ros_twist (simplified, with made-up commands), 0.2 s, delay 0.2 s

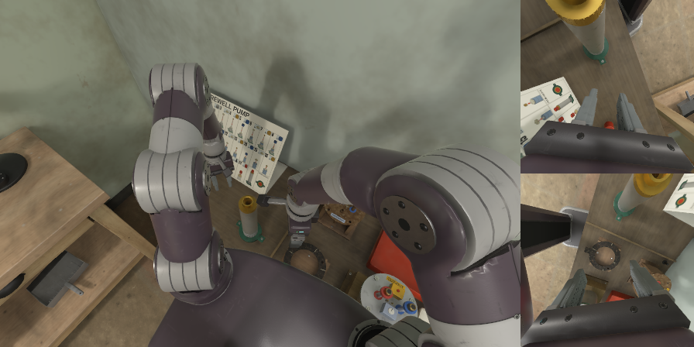R 267 46 305, 1 0 -100, 92 38 1, 78. L 357 331 212, -14 -13 -98, -69 72 1, 36. Base. Head 24 56. Camera 7 31 936, 51 23 -83, 41 -91 0

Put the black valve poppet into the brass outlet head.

right_twist: {linear: {x: -0.024, y: -0.100, z: -0.017}, angular: {x: 0.00, y: 0.00, z: 0.00}}
right_gripper: {position: 0.078}
left_twist: {linear: {x: 0.096, y: -0.198, z: -0.070}, angular: {x: -0.05, y: 0.05, z: 0.62}}
left_gripper: {position: 0.036}
cmd_vel: {linear: {x: 0.000, y: 0.000}, angular: {z: 0.00}}
head: {pan: 0.00, tilt: 0.00}
